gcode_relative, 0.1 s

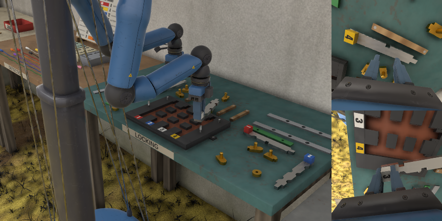R 285 -265 95, -2 -2 -100, 94 34 -2, 22. L 541 126 57, 0 0 -100, 97 25 0, 37. Base. Camera -714 -1145 769, 61 65 -44, 73 -69 0

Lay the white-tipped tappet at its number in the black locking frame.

T1 G91 G1 X-12.4 Y21.5 Z-0.5 A-0.1 B-0.3 C-3.7 S0.1
